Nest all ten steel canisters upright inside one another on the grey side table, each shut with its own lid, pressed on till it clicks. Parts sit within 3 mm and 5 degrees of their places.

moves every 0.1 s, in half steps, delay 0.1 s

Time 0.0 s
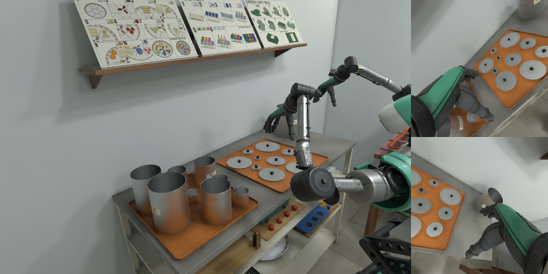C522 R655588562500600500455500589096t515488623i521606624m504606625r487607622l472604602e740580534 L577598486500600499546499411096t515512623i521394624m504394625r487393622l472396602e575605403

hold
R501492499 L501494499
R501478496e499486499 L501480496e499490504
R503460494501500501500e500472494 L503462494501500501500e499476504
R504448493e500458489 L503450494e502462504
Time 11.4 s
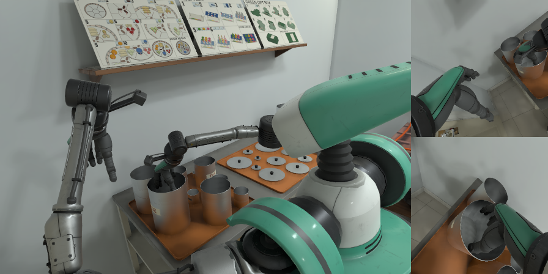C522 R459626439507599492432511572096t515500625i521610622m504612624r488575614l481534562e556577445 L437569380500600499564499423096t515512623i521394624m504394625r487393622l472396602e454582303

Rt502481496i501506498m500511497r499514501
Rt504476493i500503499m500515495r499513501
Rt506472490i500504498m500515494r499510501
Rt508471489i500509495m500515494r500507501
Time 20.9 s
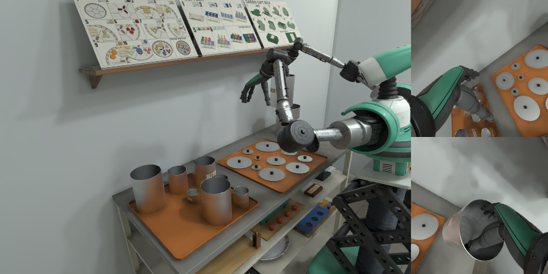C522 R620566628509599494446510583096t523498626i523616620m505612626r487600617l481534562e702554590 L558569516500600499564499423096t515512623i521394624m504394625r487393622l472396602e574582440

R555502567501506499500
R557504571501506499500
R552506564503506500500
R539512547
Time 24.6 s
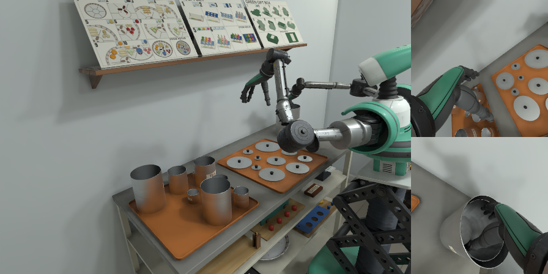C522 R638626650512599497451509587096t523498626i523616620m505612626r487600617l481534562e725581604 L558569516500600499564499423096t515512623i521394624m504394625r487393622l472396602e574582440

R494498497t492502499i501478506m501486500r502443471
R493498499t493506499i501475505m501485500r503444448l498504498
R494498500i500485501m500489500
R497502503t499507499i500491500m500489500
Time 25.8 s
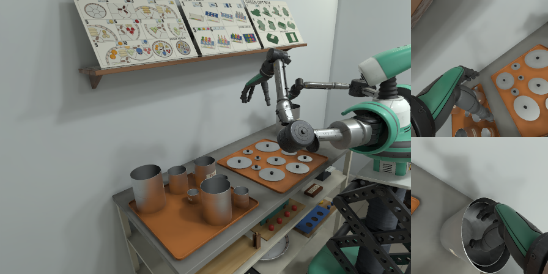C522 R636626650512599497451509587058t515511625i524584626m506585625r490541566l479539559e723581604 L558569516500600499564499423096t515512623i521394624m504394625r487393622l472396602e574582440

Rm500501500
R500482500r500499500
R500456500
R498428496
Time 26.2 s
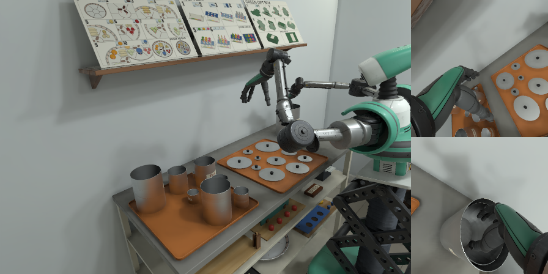C522 R636623650512599497451509587063t515508625i523586626m506585625r490540566l478539560e723580604 L558569516500600499564499423096t515512623i521394624m504394625r487393622l472396602e574582440

R495410493497498500500
R478418477497492500500
R453448451497486500500
R435476435497484500500
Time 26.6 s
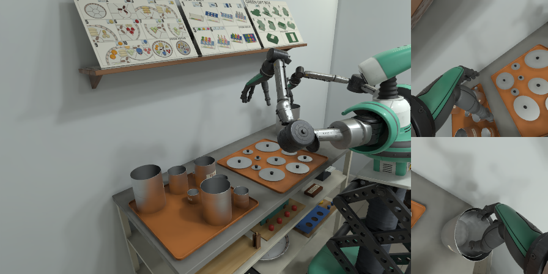C522 R632607647512599496448510585063t515508625i523586626m506585625r490540566l478539560e720574602 L558569516500600499564499423096t515512623i521394624m504394625r487393622l472396602e574582440

R428494428497482500500
R426502426497482500500
R429506426496482502500
R429508426497482503500
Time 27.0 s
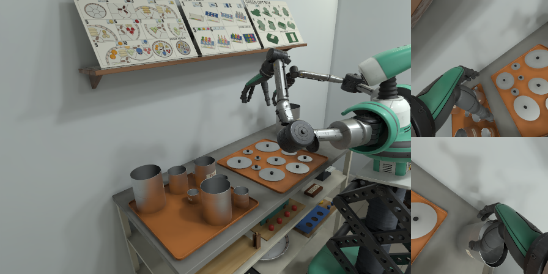C522 R617605631513599495437512577063t515508625i523586626m506585625r490540566l478539560e710572600 L558569516500600499564499423096t515512623i521394624m504394625r487393622l472396602e574582440

R429508426497484503500
R429508426496484502500
R426508426496482502500
R426508426496482502500
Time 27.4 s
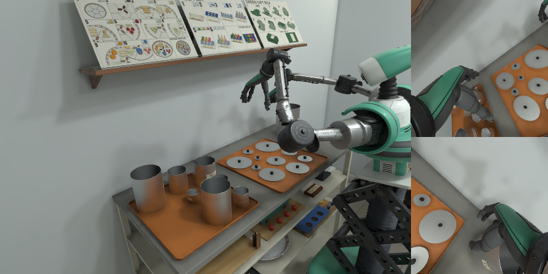C522 R601607615512599494427513567063t515508625i523586626m506585625r490540566l478539560e698573596 L558569516500600499564499423096t515512623i521394624m504394625r487393622l472396602e574582440

R429508426497482503500
R431510428499482501500
R429514429499484501500
R437518436497486503500
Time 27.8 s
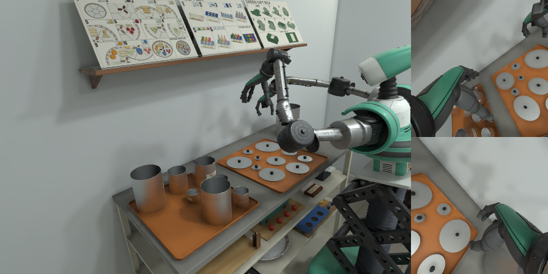C522 R585610599513599494419514556063t515508625i523586626m506585625r490540566l478539560e685573588 L558569516500600499564499423096t515512623i521394624m504394625r487393622l472396602e574582440

R453524451497488503500
R472520471499492501500
R488510489499496501500
hold
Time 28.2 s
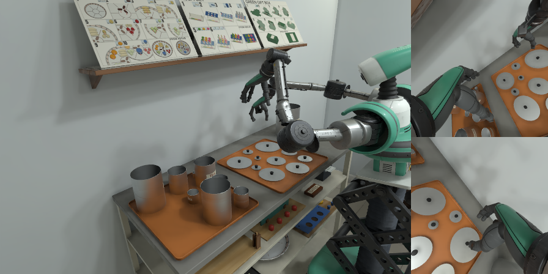C522 R576614590512599493414514550063t515508625i523586626m506585625r490540566l478539560e675576580 L558569516500600499564499423096t515512623i521394624m504394625r487393622l472396602e574582440

hold
hold
hold
hold
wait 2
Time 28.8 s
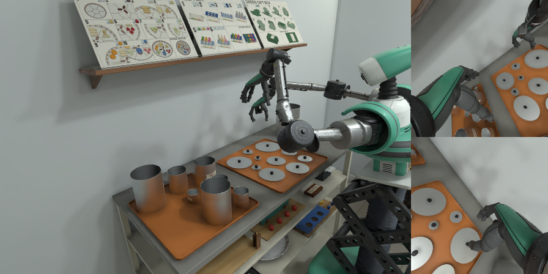C522 R576614590512599493414514550063t515508625i523586626m506585625r490540566l478539560e675576580 L558569516500600499564499423096t515512623i521394624m504394625r487393622l472396602e574582440

hold
B500503500
B500508500
R499500499 B500513500
B500516500
B500520500
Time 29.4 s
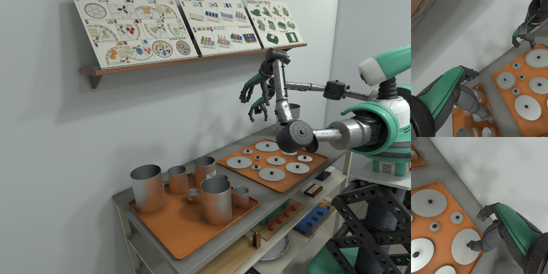C522 R574614588512599493414514550063t515508625i523586626m506585625r490540566l478539560e673576578 L556568515500600499564499423096t515512623i521394624m504394625r487393622l472396602e572582438

B500524500
B499528500
B499531500
B500535500
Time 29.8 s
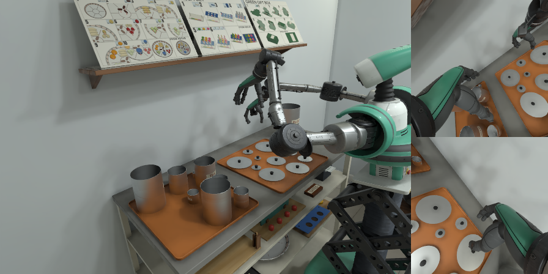C522 R566614581512599493414514550063t515508625i523586626m506585625r490540566l478539560e665576571 L548569508500600499564499423096t515512623i521394624m504394625r487393622l472396602e564582431

B500538500
B499542499
B499545500
B500547500
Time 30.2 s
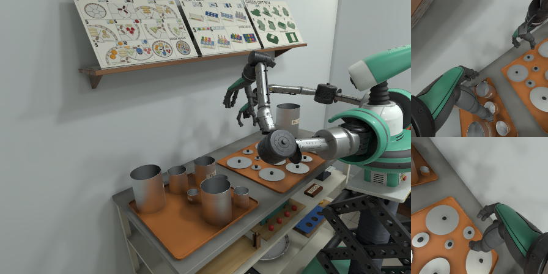C522 R553614571512599493414514550063t515508625i523586626m506585625r490540566l478539560e653576560 L535569497500600499564499423096t515512623i521394624m504394625r487393622l472396602e551582420

B500549500
B499552500
B499554500
B500555500
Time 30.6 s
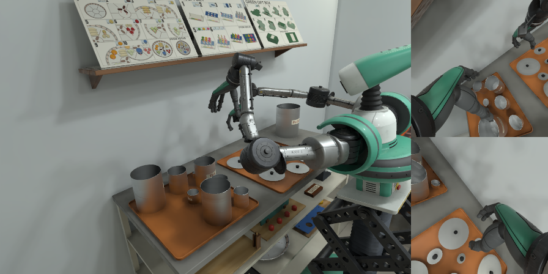C522 R537614556512599493414514550063t515508625i523586626m506585625r490540566l478539560e636576546 L519569483500600499564499423096t515512623i521394624m504394625r487393622l472396602e535582406

B500556500
B499558500
B499559499
B500559499
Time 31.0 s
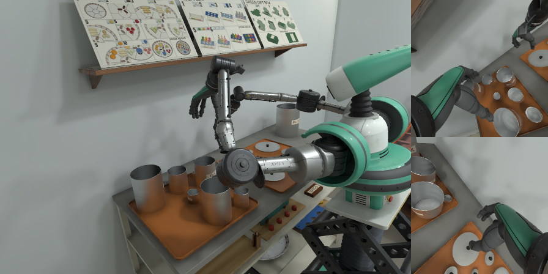C522 R518614540512599493414514550063t515508625i523586626m506585625r490540566l478539560e618576530 L500569467500600499564499423096t515512623i521394624m504394625r487393622l472396602e516582390

B500560500
B499560500
B499559500
B499558500
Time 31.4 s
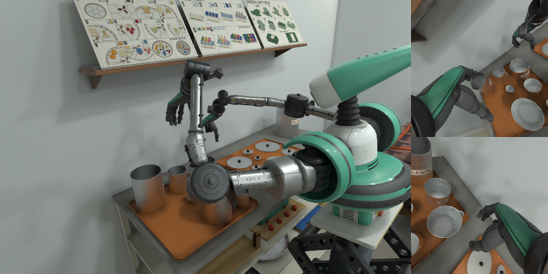C522 R498614523512599493414514550063t515508625i523586626m506585625r490540566l478539560e598576513 L480569450500600499564499423096t515512623i521394624m504394625r487393622l472396602e496582373

B499558500
B499557500
B500555500
B500553500
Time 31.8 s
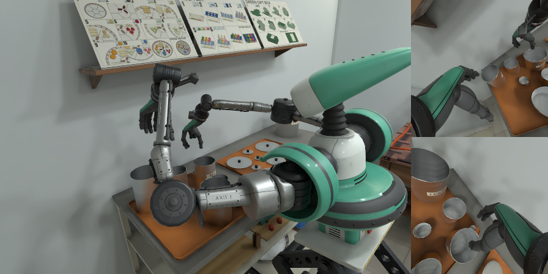C522 R479614506512599493414514550063t515508625i523586626m506585625r490540566l478539560e579576496 L461569433500600499564499423096t515512623i521394624m504394625r487393622l472396602e477582357

B500551500
B499549500
B499547500
B499544500
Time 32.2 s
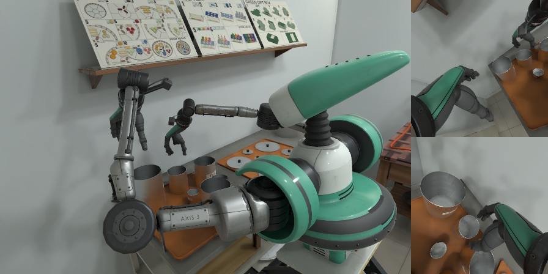C522 R462614492512599493414514550063t515508625i523586626m506585625r490540566l478539560e562576482 L444569418500600499564499423096t515512623i521394624m504394625r487393622l472396602e460582342

B500541500
B500538500
B500534499
B500530499
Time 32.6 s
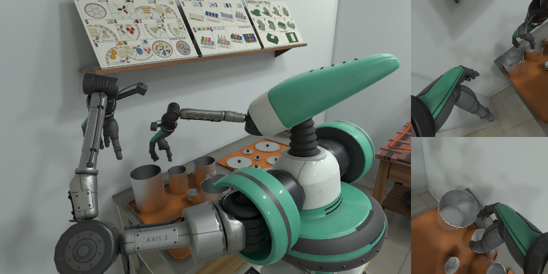C522 R448614480512599493414514550063t515508625i523586626m506585625r490540566l478539560e548576470 L430569406500600500564499423096t515512623i521394624m504394625r487393622l472396602e446582330

B500527500
B499524500
B499520500
B500515500
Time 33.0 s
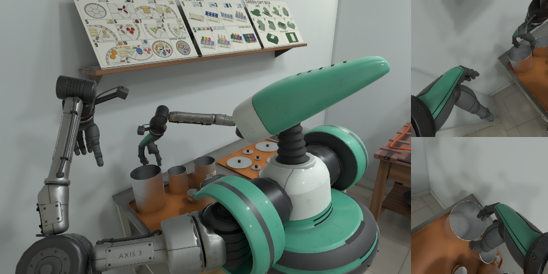C522 R439614472512599493415514550063t515508625i523586626m506585625r490540566l478539560e539576462 L421569399501600499564499423096t515512623i521394624m504394625r487393622l472396602e437582322

B500511500
B500507500
hold
hold
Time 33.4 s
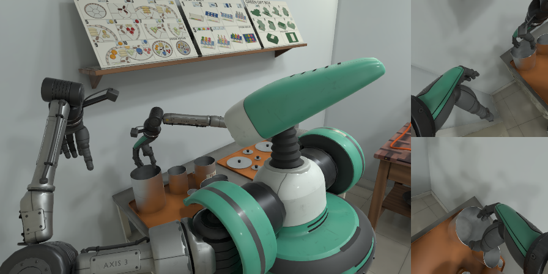C522 R435614469512599493415514550063t515508625i523586626m506585625r490540566l478539560e535576458 L417569395501600499564499423096t515512623i521394624m504394625r487393622l472396602e433582319

hold
Rt500512499i497505500m498514500r500498504l502497500
Rt500513500m498515500r499501508
Rm498513500r499502508l502497500
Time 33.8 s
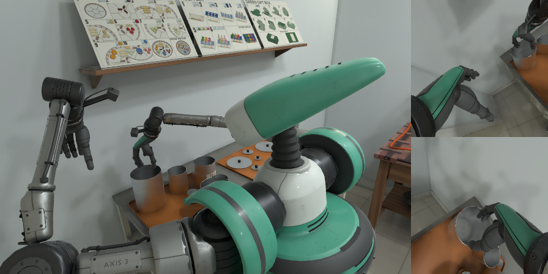C522 R435614469512599493415514550063t515510625i523587626m506588625r490539567l479538560e535576458 L417569395500600499564499423096t515512623i521394624m504394625r487393622l472396602e433582319

Ri500504501r498502508l502498502
Rr499503508l501498502
Ri500504500r499504508
Ri500506499r500504508
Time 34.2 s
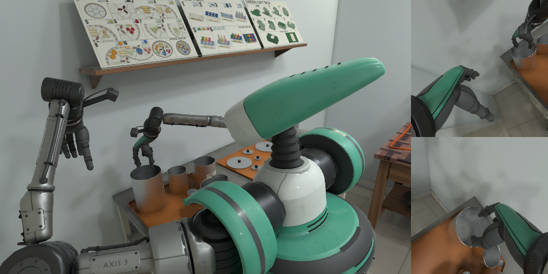C522 R435614469512599493415514550061t515521625i521593627m504601625r489541578l481535562e535576458 L417569395500600499564499423096t515512623i521394624m504394625r487393622l472396602e433582319

Ri500507499r500505508
Rr500506508
Rr500506508
Rr500507508
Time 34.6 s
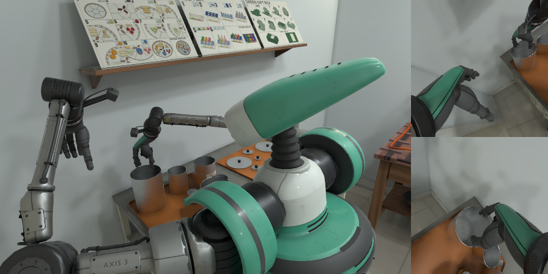C522 R435614469512599493415514550065t515521625i521601626m504601625r488547588l481534562e535576458 L417569395500600499564499423096t515512623i521394624m504394625r487393622l472396602e433582319

Rr500508507
R500500500r500508507
R499510499r500509506
R497520500r500510506
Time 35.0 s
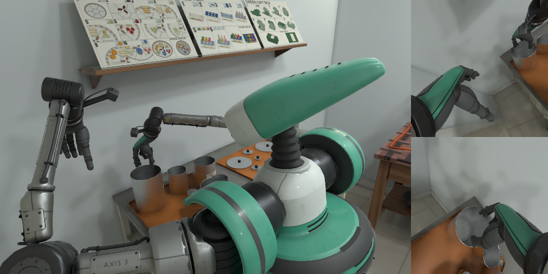C522 R435614469512599493415514550065t515521625i521601626m504601625r488556598l481534562e535576458 L417569395500600499564499423096t515512623i521394624m504394625r487393622l472396602e433582319

R496522502r500510505
R496522502r500511505
R499536499r500508504
R500550500r500506504
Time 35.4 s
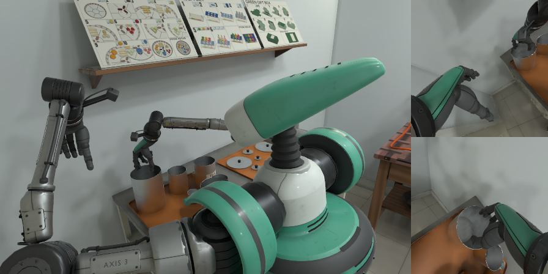C522 R434619469512599493414514550065t515521625i521601626m504601625r488569605l481534562e534578458 L417569395500600499564499423096t515512623i521394624m504394625r487393622l472396602e433582319

R500556500r500504503
R500552500r500503503
R500532500r500503503
Rr500503503
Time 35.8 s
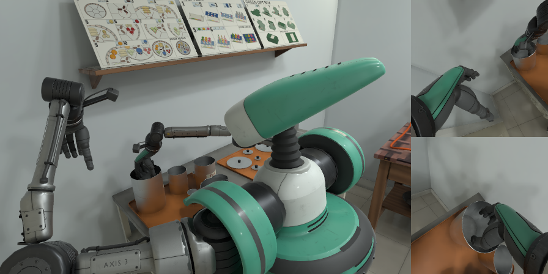C522 R434630469512599493414514550065t515521625i521601626m504601625r488575610l481534562e535583459 L417569395500600499564499423096t515512623i521394624m504394625r487393622l472396602e433582319

Rr500504503
Rr500504503
Rt500481500i501509497m500509500r499494503
Rt501477501i501513495m500514497r500503503
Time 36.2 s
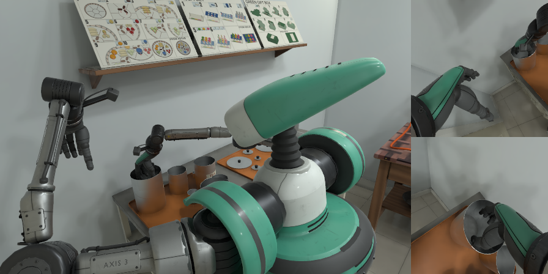C522 R434632469512599493414514550066t515521625i521601626m504601625r488581614l481534562e535584460 L417569395500600499564499423096t515512623i521394624m504394625r487393622l472396602e433582319

Rt501479500i501512495m500514497r500510502
Rt504477498i501508496m500516496r500514501
Rt506467492i501507496m500516495r499514500
Rt509464491m500516495r499510500
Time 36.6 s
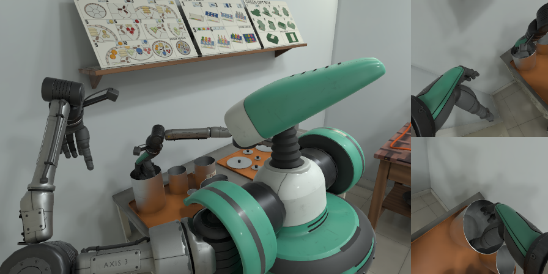C522 R434632469512599493414513550086t515511627i522612622m505611626r488589617l481534562e535584460 L417569395500600499564499423096t515512623i521394624m504394625r487393622l472396602e433582319

Rt510463490i500506497m499516494r499508500
Rt511463489m498516494r499508500
Rt511463489i500506497m497516494r499511499
hold
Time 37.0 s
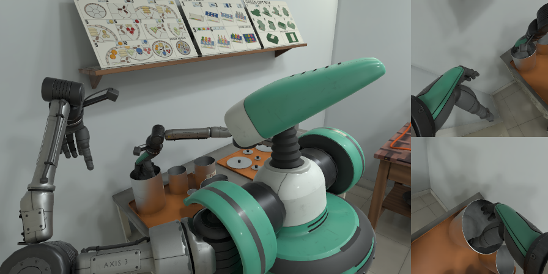C522 R434632469511599493414513550088t519510627i522614621m505612627r488595618l481534562e535584460 L417569395500600499564499423096t515512623i521394624m504394625r487393622l472396602e433582319

hold
R500496500t500464490i500507496m498510495r498511498
R500490500t498462489m497509495r498514497
R500480500t497462488i501506496r497515496
R501472499t498462489i501506497m496511495r496515496
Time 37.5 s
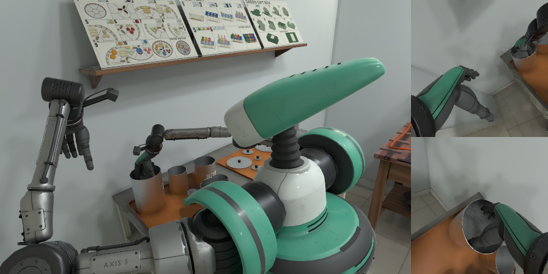C522 R434631469512599493414514550088t517510627i522614621m504611627r488601619l481534562e535584460 L417569395500600499564499423096t515512623i521394624m504394625r487393622l472396602e433582319

R503480497t502462489m497514495r496514495
R501488499t503462488i502506497m498516494r496514495
hold
hold
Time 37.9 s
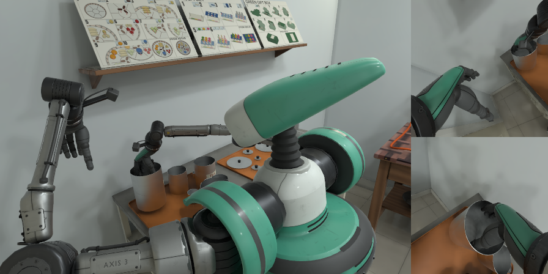C522 R434628469512599493414514550088t511509627i521613621m502611627r487605619l481534562e535582459 L417569395500600499564499423096t515512623i521394624m504394625r487393622l472396602e433582319

R500472500500502500500
R503444500500506500500
R503418500501510501500
R506404503501512501500
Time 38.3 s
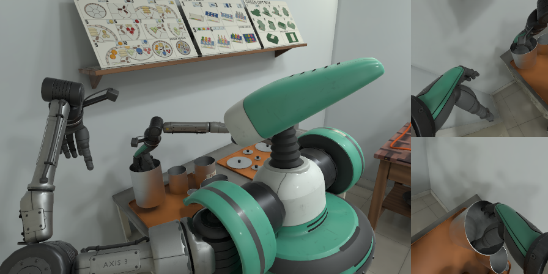C522 R434622469512599492416514552088t510509627i521613621m503611627r487605619l481534562e534579458 L417569395500600499564499423096t515512623i521394624m504394625r487393622l472396602e433582319

R516396512501512499500
R528400523501514499500
R540410537501514501500e524446503
R553422549501514501500e536454520
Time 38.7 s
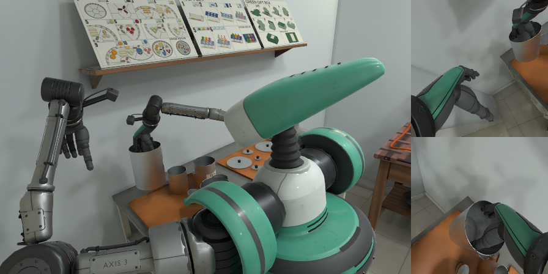C522 R437601472511599492421514560088t510509627i521613621m503611627r487605619l481534562e534569456 L417569395500600499564499423096t515512623i521394624m504394625r487393622l472396602e433582319

R565436560501514501500
R571450565500512500500
R575462569501512499500
R575464569501514499500
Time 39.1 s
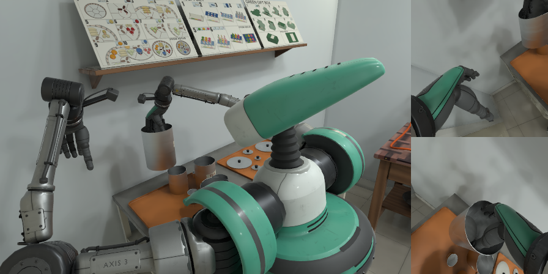C522 R450587484509599491428513568088t510509627i521613621m503611627r487605619l481534562e544562462 L417569395500600499564499423096t515512623i521394624m504394625r487393622l472396602e433582319

R575464569500514500500
R575466569500514500500
R575466569503514500500
R575466569501514499500
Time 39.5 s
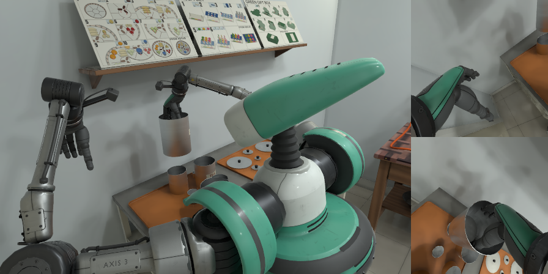C522 R466580500508599490435513575088t510509627i521613621m503611627r487605619l481534562e556559469 L417569395501600499564499423096t515512623i521394624m504394625r487393622l472396602e433582319

R573470568500512500500
R568476562500512500500
R554490550501510499500
R538502535501508499500
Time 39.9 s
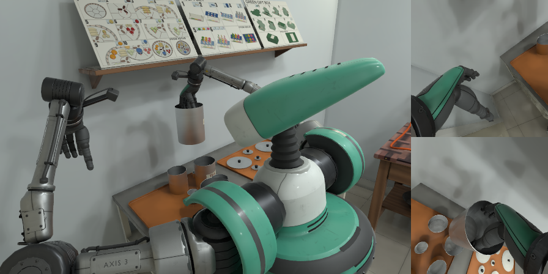C522 R482574514507599490443513581088t510509627i521613621m503611627r487605619l481534562e565558473 L417569395500600499564499423096t515512623i521394624m504394625r487393622l472396602e433582319

R519504518
hold
hold
hold
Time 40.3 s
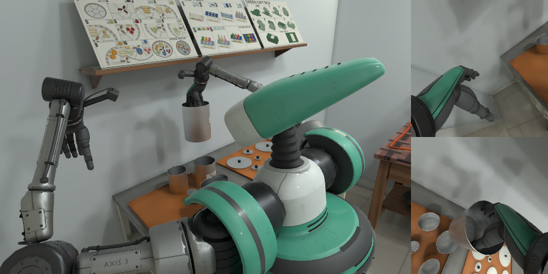C522 R487575520508599490446513583088t510509627i521613621m503611627r487605619l481534562e569559474 L417569396500600499564499423096t515512623i521394624m504394625r487393622l472396602e433582319

hold
R501496499
R500496497
R500496497501500501500
hold
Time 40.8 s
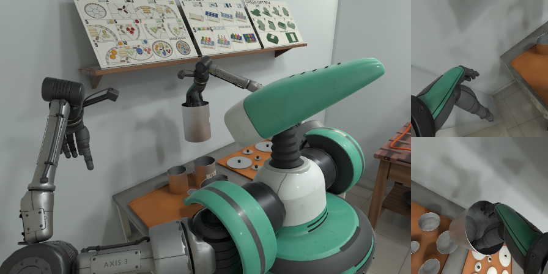C522 R487575519508599490446513583088t510509627i521613621m503611627r487605619l481534562e568558474 L417569395500600499564499423096t515512623i521394624m504394625r487393622l472396602e433582319

hold
hold
B500497500
B500492500
B500486500
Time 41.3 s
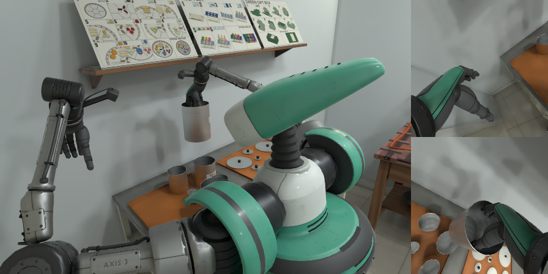C522 R487575519507599491446512583088t510509627i521613621m503611627r487605619l481534562e569559474 L417569395501600499564499423096t515512623i521394624m504394625r487393622l472396602e433582319

B500480500
B501475500
B501469500
B500464500
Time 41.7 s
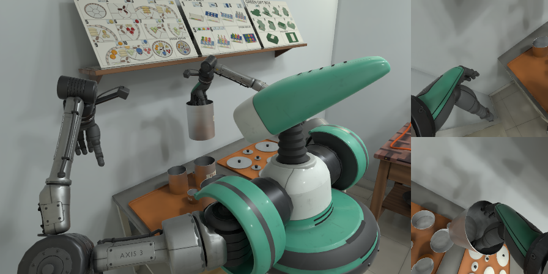C522 R494575525507599491446512583088t510509627i521613621m503611627r487605619l481534562e575559480 L423569401501600500564499423096t515512623i521394624m504394625r487393622l472396602e439582325

B500459500
B501455500
B501450500
B501447500
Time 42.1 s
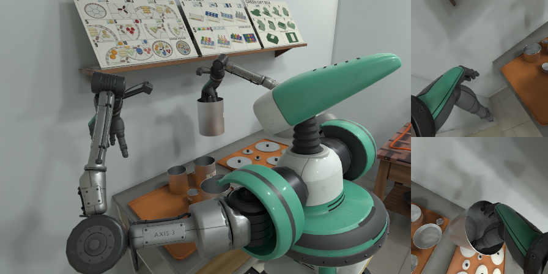C522 R507575536507599491446512583088t510509627i521613621m503611627r487605619l481534562e589559491 L437569412501600500564499423096t515512623i521394624m504394625r487393622l472396602e453582336

B501443501
B501440500
B500438500
B500436500
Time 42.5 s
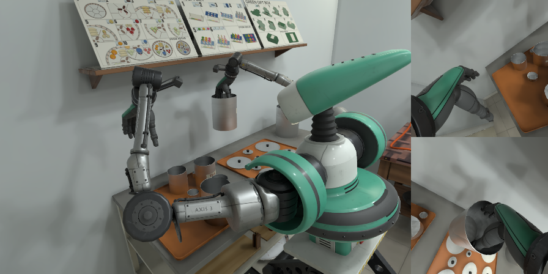C522 R525575552507599491446512583088t510509627i521613621m503611627r487605619l481534562e607559507 L455569429501600499564499423096t515512623i521394624m504394625r487393622l472396602e471582352

B501434500
B501433500
B501433501
B501433501
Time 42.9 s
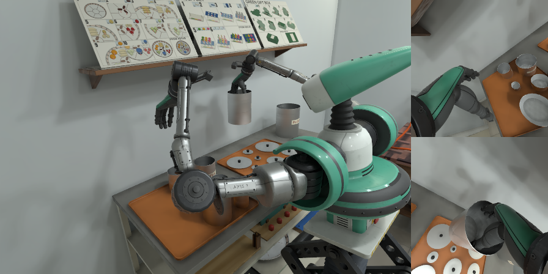C522 R547575571507599490446512583088t510509627i521613621m503611627r487605619l481534562e629559526 L477569447500600499564499423096t515512623i521394624m504394625r487393622l472396602e493582371

B501434500
B501435500
B501437500
B501439500
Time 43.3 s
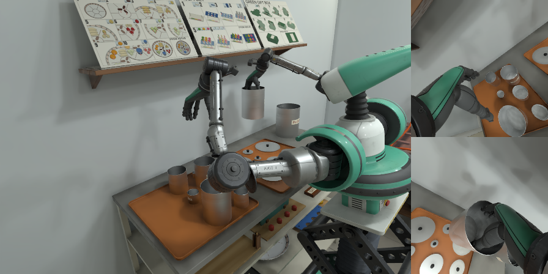C522 R569575590507599490446512583088t510509627i521613621m503611627r487605619l481534562e651559545 L499569466500600499564499423096t515512623i521394624m504394625r487393622l472396602e515582390

B501441500
B501444500
B500448500
B500452500
